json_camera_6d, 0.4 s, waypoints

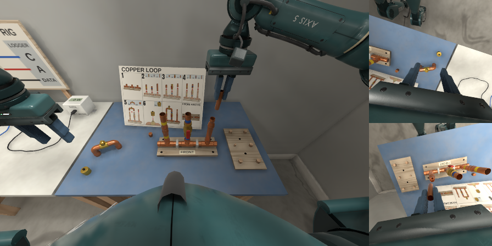R 112 -87 383, -2 71 70, -100 2 -5, 14. L -339 39 324, -1 69 72, -100 4 -5, 52. Base. Head -4 46. Camera 501, 0 -69 -72
{"right": {"position": [0.112, -0.087, 0.383], "rotation": [0.053, 0.705, -0.707, -0.998, 0.021, -0.053], "gripper": 0.014}, "left": {"position": [-0.339, 0.039, 0.324], "rotation": [0.069, 0.722, -0.688, -0.998, 0.044, -0.054], "gripper": 0.052}, "base": [0.000, 0.000, 0.000], "head": [-0.069, 0.803]}

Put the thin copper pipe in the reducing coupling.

{"right": {"position": [0.108, -0.077, 0.393], "rotation": [0.044, 0.710, -0.703, -0.999, 0.019, -0.043], "gripper": 0.000}, "left": {"position": [-0.339, 0.039, 0.324], "rotation": [0.069, 0.722, -0.688, -0.998, 0.044, -0.054], "gripper": 0.052}, "base": [0.000, -0.001, -0.001], "head": [-0.070, 0.803]}
